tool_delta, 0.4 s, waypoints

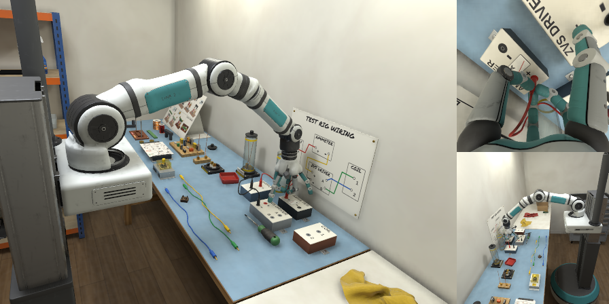R 277 599 1131, 8 100 -4, -36 7 93, 7, tips 0 -10 131, 94 -31 143, 7 9 134, -8 11 132, -89 -29 145. Base. Camera 665, 2 36 93, 100 -7 0

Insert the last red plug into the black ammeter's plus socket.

R503501513500502500493t500511492i495502502m492490491r506490493l500500500 B500500500
